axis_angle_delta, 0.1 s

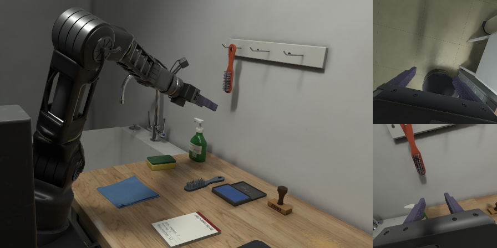R 147 -719 259, 0 -90 -43, -100 -1 2, 58. L 549 198 158, 0 0 -100, 0 -100 0, 110. Camera -697 0 492, 77 -58 -27, -58 -81 8

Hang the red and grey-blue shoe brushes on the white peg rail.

right position: -1.1 0.7 -3.4; rotation: 1.00 0.03 0.03 9.3
left position: 0.0 0.0 0.0; rotation: -0.55 -0.83 0.07 0.1
